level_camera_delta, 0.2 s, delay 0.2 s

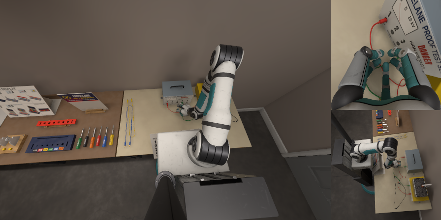R 138 892 468, -37 75 56, 92 21 33, 25, tips 0 -20 147, 20 -6 147, 12 16 146, -12 16 147, -19 -7 147. Base. Camera 1792, 0 89 45, 100 0 0

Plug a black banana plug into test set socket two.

R578504482499465500500t500500500i500500500m500500500r500500500l500500501 B500500500
